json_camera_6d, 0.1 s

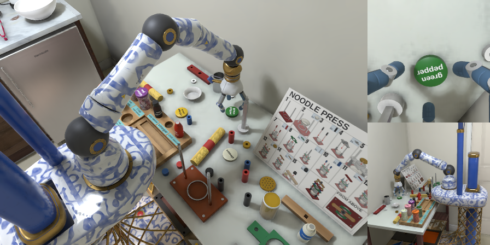R 201 -76 1109, 11 64 76, 82 -49 29, 69, tips 0 -43 147, 37 21 146, -37 21 146. Base. Camera 878, -10 -63 -77
{"arm": {"position": [0.201, -0.076, 1.109], "rotation": [-0.563, -0.593, 0.575, 0.819, -0.493, 0.294], "gripper": 0.069, "thumb": [0.000, -0.043, 0.147], "index": [0.037, 0.021, 0.146], "middle": [-0.037, 0.021, 0.146]}, "base": [0.000, 0.000, 0.000]}

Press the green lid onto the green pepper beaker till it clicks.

{"arm": {"position": [0.209, -0.073, 1.112], "rotation": [-0.564, -0.592, 0.576, 0.818, -0.498, 0.289], "gripper": 0.070, "thumb": [0.000, -0.043, 0.147], "index": [0.037, 0.022, 0.146], "middle": [-0.037, 0.022, 0.146]}, "base": [0.000, 0.000, 0.000]}
